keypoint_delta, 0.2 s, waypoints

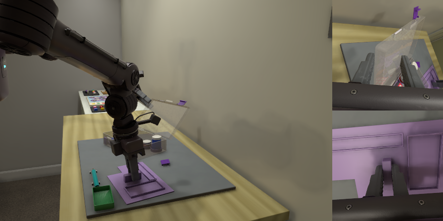R -89 344 689, 13 99 7, 48 0 -88, 13. L -72 227 1134, 72 48 -50, -12 -62 -77, 42. Base. Camera 375, 0 22 97, 100 -1 0

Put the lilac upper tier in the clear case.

R499449514505500496493501501 L500500501499500499499500499 B500500500
